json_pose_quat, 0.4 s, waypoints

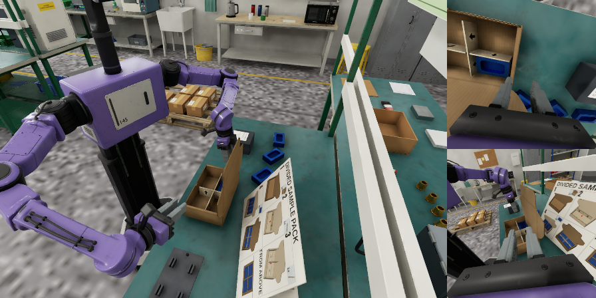R 548 -180 256, -12 96 -26, 99 13 0, 22. L 445 204 130, 13 4 -99, -35 94 -1, 39. Base. Camera 916 -433 820, -48 61 -63, 79 61 0
{"right": {"position": [0.548, -0.180, 0.256], "rotation": [0.457, -0.523, -0.596, -0.403], "gripper": 0.022}, "left": {"position": [0.445, 0.204, 0.130], "rotation": [0.065, -0.178, 0.982, 0.009], "gripper": 0.039}, "base": [0.000, 0.000, 0.000]}

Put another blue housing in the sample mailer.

{"right": {"position": [0.549, -0.180, 0.256], "gripper": 0.021}, "left": {"position": [0.445, 0.392, 0.122], "rotation": [0.061, -0.204, 0.977, 0.011], "gripper": 0.038}}
